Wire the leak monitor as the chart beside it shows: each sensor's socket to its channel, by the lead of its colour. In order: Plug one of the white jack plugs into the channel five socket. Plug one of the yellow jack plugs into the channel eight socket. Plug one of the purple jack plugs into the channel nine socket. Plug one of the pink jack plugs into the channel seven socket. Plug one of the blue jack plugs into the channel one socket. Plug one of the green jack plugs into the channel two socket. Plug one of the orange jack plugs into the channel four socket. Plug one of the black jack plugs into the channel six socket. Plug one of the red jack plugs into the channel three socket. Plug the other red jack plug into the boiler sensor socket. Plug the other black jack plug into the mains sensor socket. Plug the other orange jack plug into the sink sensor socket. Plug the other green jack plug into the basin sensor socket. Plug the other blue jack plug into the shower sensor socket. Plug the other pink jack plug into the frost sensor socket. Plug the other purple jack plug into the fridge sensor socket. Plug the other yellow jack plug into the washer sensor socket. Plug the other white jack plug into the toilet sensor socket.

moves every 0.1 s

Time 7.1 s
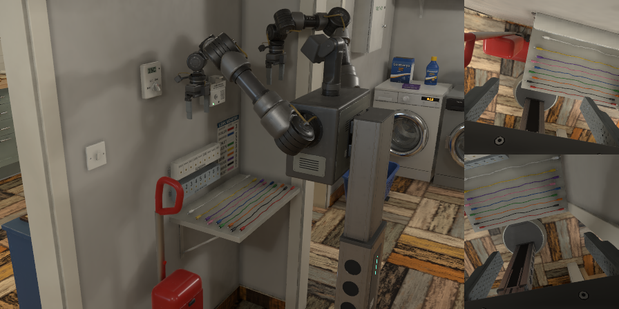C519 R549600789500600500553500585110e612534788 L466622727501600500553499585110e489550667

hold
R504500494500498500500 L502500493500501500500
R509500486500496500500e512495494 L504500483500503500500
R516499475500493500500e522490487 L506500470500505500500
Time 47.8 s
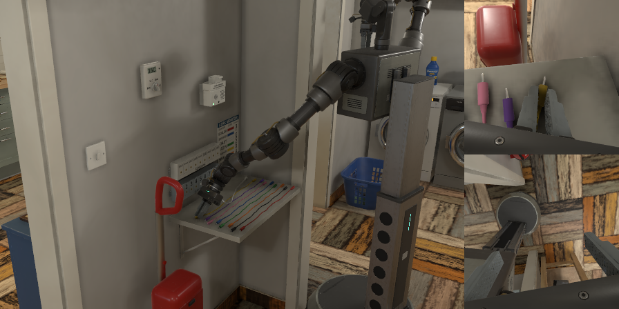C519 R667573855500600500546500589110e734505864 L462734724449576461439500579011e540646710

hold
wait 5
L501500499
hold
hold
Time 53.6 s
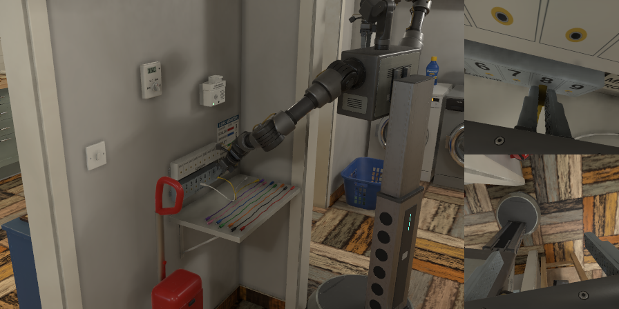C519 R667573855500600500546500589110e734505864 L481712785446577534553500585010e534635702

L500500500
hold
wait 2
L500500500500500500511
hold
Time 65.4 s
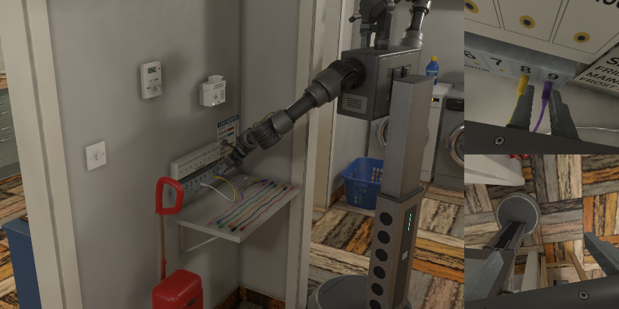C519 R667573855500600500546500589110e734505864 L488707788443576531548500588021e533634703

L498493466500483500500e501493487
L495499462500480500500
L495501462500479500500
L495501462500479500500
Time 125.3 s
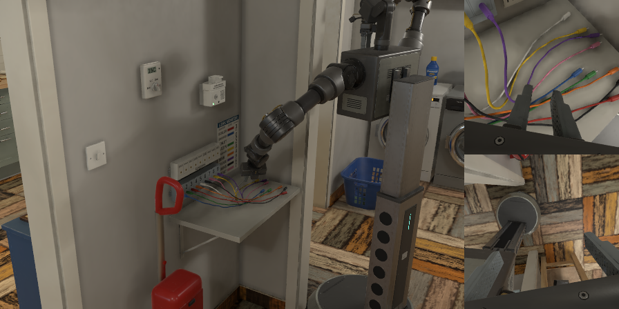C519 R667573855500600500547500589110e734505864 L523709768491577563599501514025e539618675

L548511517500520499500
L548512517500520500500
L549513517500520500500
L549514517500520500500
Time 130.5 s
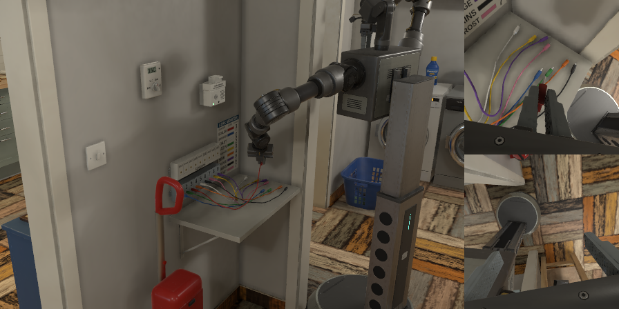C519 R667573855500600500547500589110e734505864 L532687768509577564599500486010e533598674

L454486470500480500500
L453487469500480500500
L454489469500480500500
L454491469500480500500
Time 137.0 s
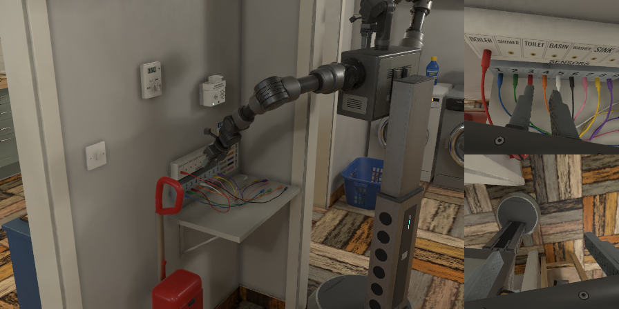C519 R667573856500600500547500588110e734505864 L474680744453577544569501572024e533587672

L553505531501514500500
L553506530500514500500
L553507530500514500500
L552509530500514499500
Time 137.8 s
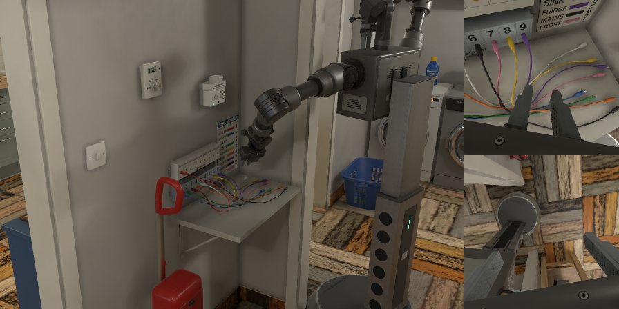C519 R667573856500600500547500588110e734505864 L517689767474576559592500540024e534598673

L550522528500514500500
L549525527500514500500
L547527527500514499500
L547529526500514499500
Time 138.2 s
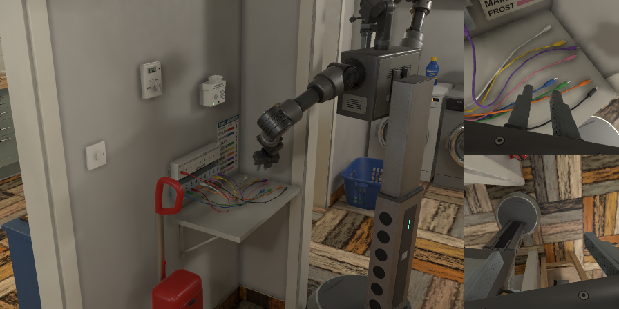C519 R667573855500600500547500588110e734505864 L537700777486577563598500522024e537615676

L547530526500514500500
L546531525500514500500
L546531525500514500500e513540521
L544533525500514500500e513538524
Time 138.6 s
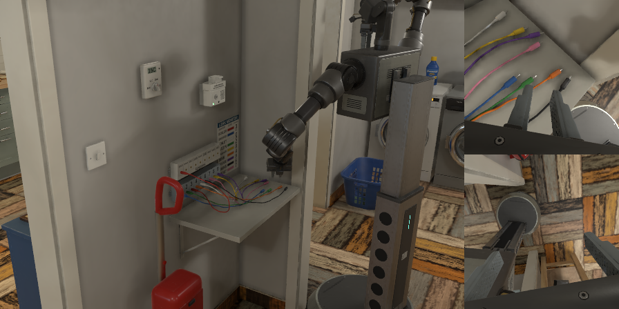C519 R667573855500600500547500588110e734505864 L555713787498577564600500502024e543633683

L539535525500513500500
L529536522500512500500
L515531517500510500500
L506520510500506500500
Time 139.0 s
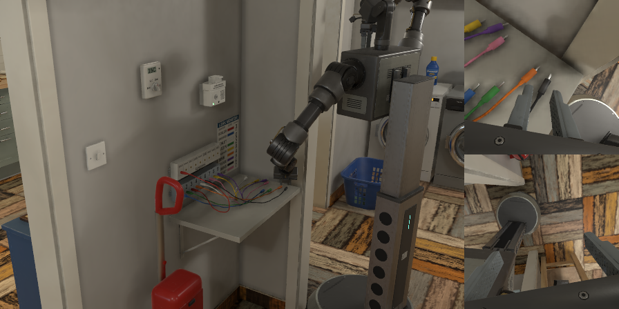C519 R667573856500600500547500588110e734505864 L566726795508576564599500486024e548646693

L502509504
hold
hold
hold
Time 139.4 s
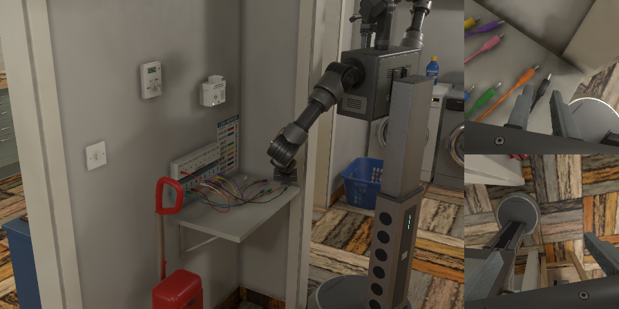C519 R667573855500600500547500588110e734505864 L566727796509577564599500486024e548647695

hold
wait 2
L500500499
hold
hold
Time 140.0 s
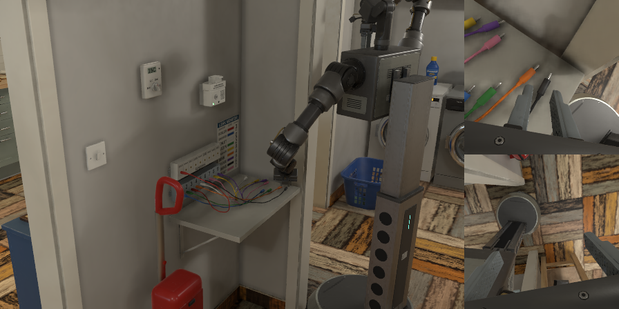C519 R667573855500600500547500588110e734505864 L566727795509577564599500486024e548647695

hold
L502506504
L504513508
L504516511
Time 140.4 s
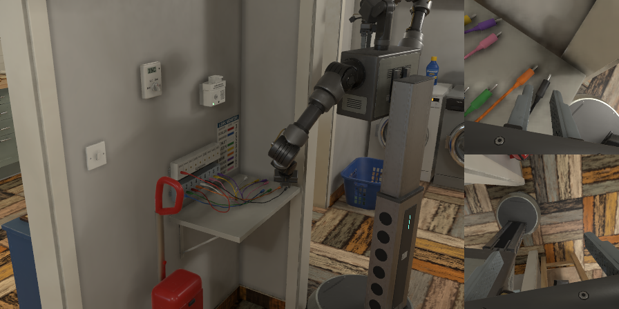C519 R667573855500600500547500588110e734505864 L567731797509576564599500486024e550649696

L502513510
L501508507
L501505503
hold
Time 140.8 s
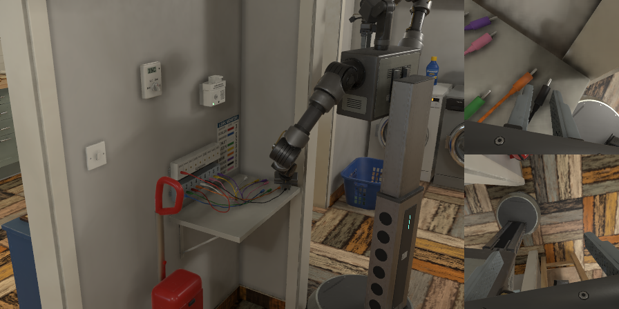C519 R667573856500600500547500588110e734505864 L567734800509577564599500486024e551652699

hold
hold
L500500500500500500475
hold
hold
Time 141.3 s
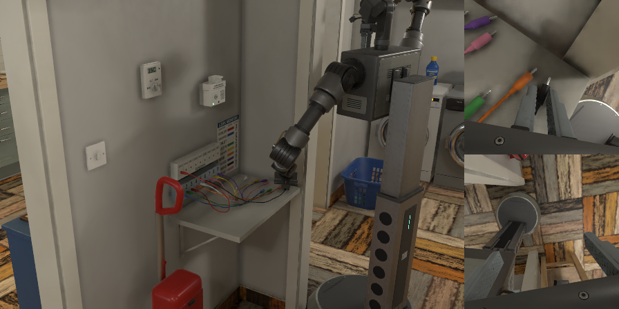C519 R667573856500600500547500588110e734505864 L567734800509577564599500486011e552652699

hold
hold
hold
L499486499500498500500
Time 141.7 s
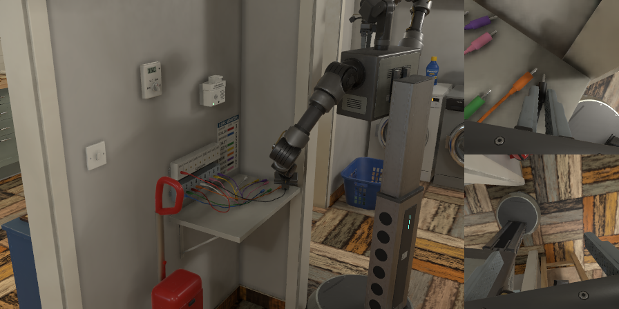C519 R667573855500600500547500588110e734505864 L567734800509576564599500486010e552652699

L496471499500496500500
L491458498500491500500
L487450497500487499500
L485447495500484499500
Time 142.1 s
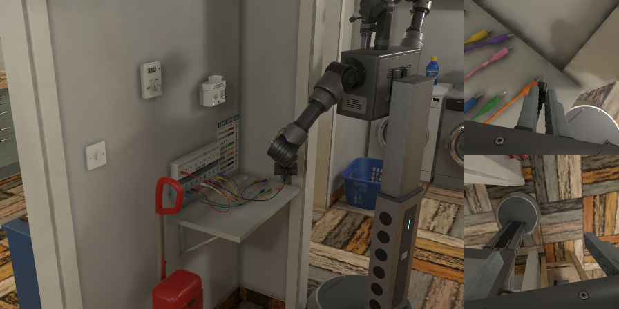C519 R667573856500600500547500588110e734505864 L564719799502577564600500497010e548647694

L483447495500484500500e485479489
L479450494500483500500e482477492
L473452492500483500500
L465457489500482500500
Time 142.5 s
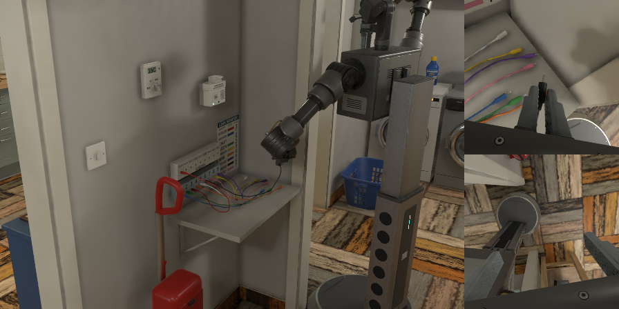C519 R667573855500600500547500588110e734505864 L556698796487577563598500521010e541637691

L459463487500483500500
L455470485500483500500
L452475484500483500500
L450480483500484500500
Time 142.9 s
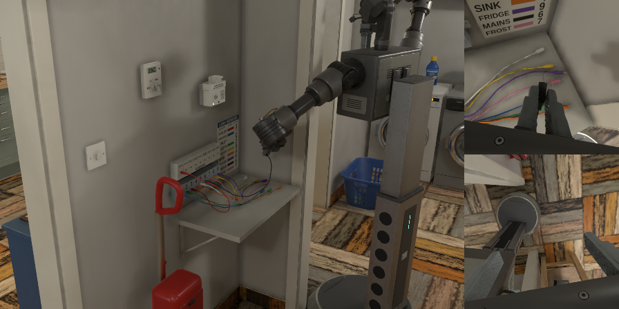C519 R667573855500600500547500588110e734505864 L538685791472577558590500543010e533624689

L448483482500484500500
L446488481500483500500
L446492480499483500500
L446496481499484500500
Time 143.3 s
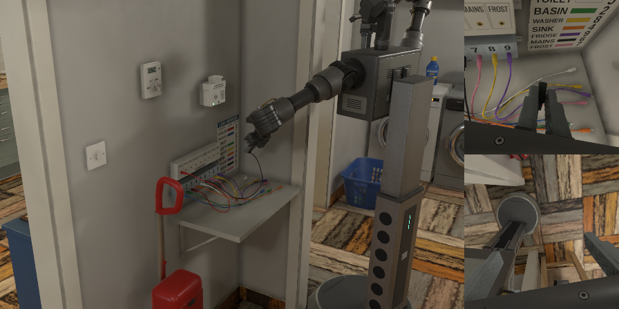C519 R667573855500600500547500588110e734505864 L516679784460577550578499563010e530614686

L446500482500484500500
L446506488500483500500
L449510496500483501500
L459512505500486501500
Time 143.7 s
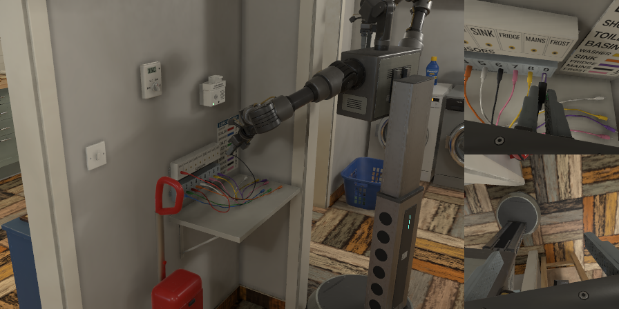C519 R667573855500600500547500588110e734505864 L494681779450577540561499579010e528614688

L471512509500489501500
L485508507499494500500
L495503503
hold
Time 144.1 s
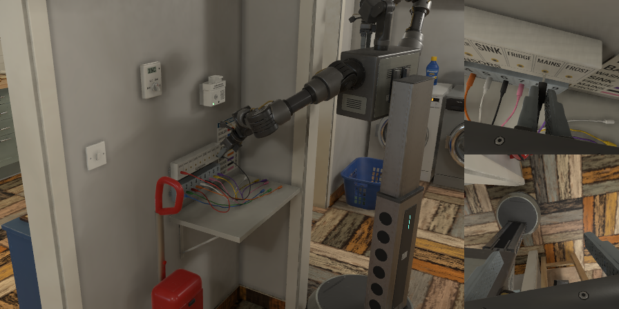C519 R667573856500600500547500588110e734505864 L486684782446577534553500585010e528619694

hold
L501500500
hold
hold
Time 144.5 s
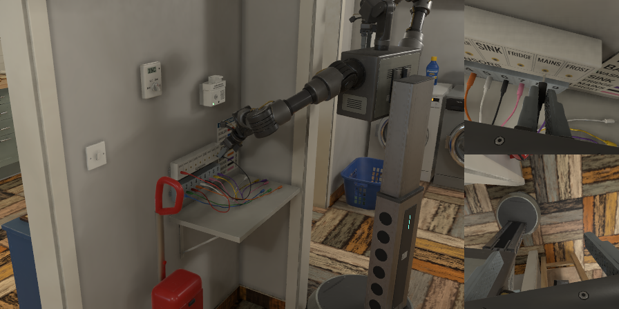C519 R667573855500600500547500588110e734505864 L487684782446577534553500585010e528619694

hold
L501500500
L501500500
hold
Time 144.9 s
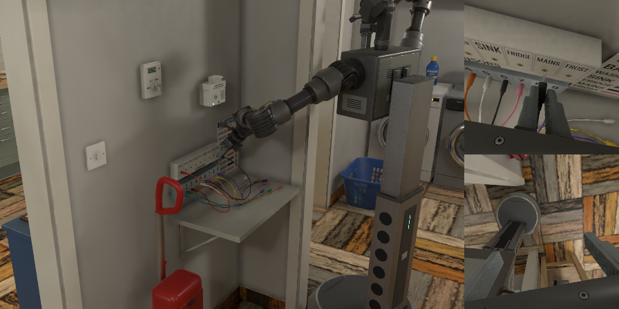C519 R667573855500600500547500588110e734505864 L487684782446577534553500585010e528619694

hold
L499501501
L498502501
L498502501
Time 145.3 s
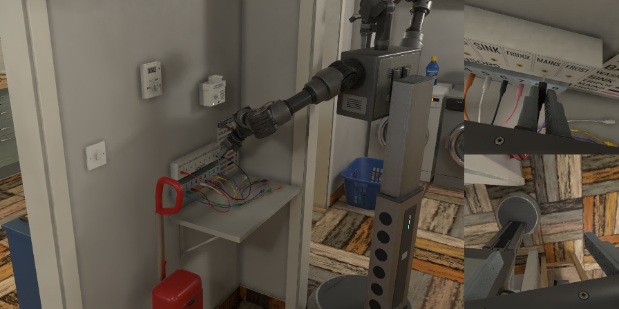C519 R667573856500600500547500588110e734505864 L486685782446577534553500585010e528620695

L497501501
L496500502e498498502
L494500504e498500504
L491500505e498501506
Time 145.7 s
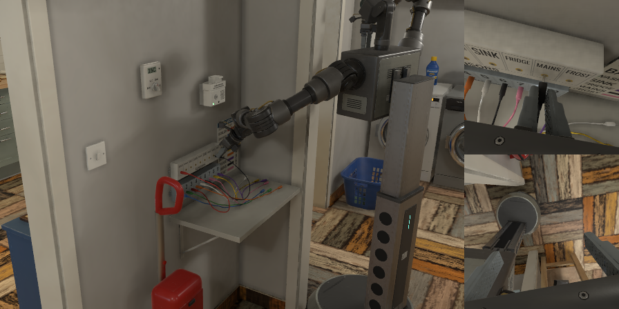C519 R667573855500600500547500588110e734505864 L484685783446577534553500585010e527619696

L489500507e498503507
L487500508e498503507
L486499508501499501500e498503507
L485499509
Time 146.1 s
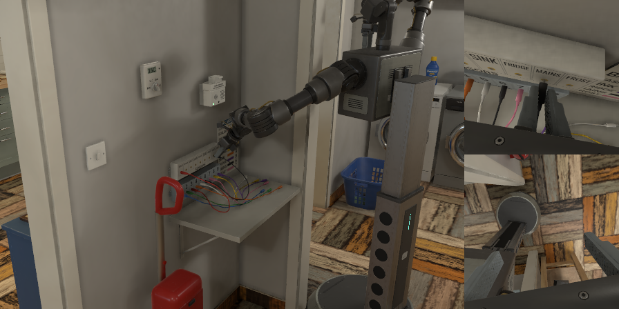C519 R668572855500600500547500589110e734505864 L483685784447578533553500585011e527620698

L485500509
L485500510
L486500509
L491500506
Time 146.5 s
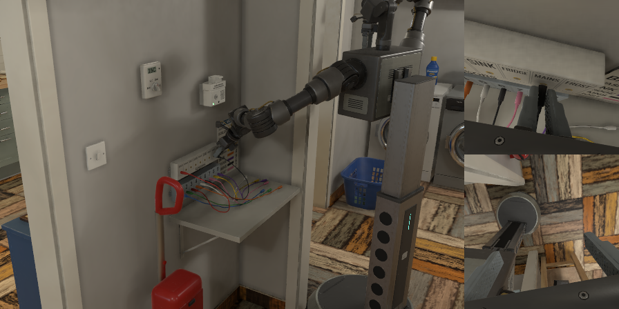C519 R668572855500600500547500588110e734505864 L482685785447578533553500585011e526621699

L497500503502500502500
L500500500
L501500500
hold
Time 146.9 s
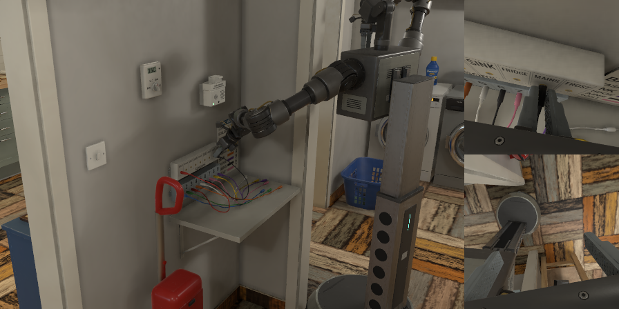C519 R667573855500600500547500588110e734505864 L482685785446577534553500585010e527620698

hold
L501500501500500500511
L501500500
hold
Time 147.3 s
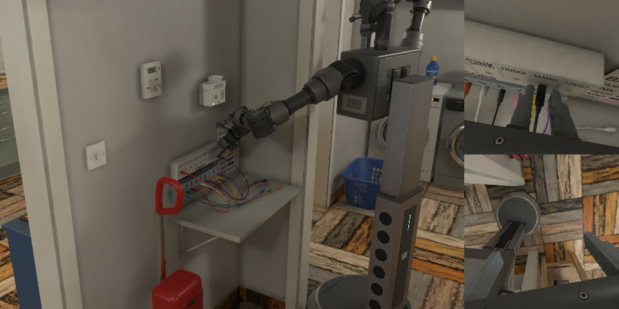C519 R667573856500600500547500588110e734505864 L482686785446577534553500585021e527620698

L501499500
L502498500
L508490500501502500500
L518483499500505500500
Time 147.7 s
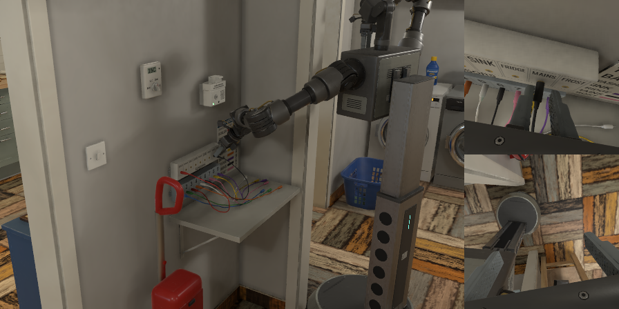C519 R667573856500600500547500588110e734505864 L484683785446577535554500584021e527620697

L531488503500511500500
L542498508500517500503
L547505510500519500500
L548507510500520500500
